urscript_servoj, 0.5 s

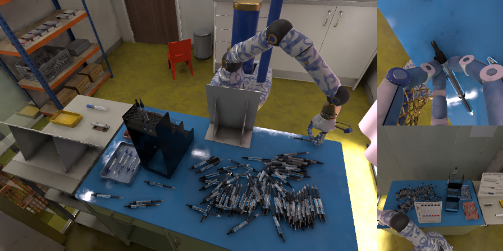R joints -55 40 15 90 -12 51 121, 279 471 34, 1 1 -100, 69 -73 0, 7, tips 0 -7 147, 16 10 147, -8 3 146. Torso joints 464. Base. Camera 1076 252 858, -60 -33 -73, -41 91 -7
servoj([-0.9583, 0.7023, 0.2576, 1.5685, -0.2177, 0.8847, 2.1078])
rq_move(243)
set_thumb([0.000, -0.007, 0.147])
set_index([0.016, 0.010, 0.147])
set_middle([-0.008, 0.003, 0.146])
set_torso([0.464])
set_base([0.000, 0.000, 0.0000])

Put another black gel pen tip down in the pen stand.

servoj([-0.9566, 0.6686, 0.2627, 1.5506, -0.2051, 0.9377, 2.0993])
rq_move(254)
set_thumb([0.000, -0.001, 0.144])
set_index([0.007, 0.004, 0.143])
set_middle([-0.001, 0.001, 0.142])
set_base([0.000, 0.000, 0.0004])
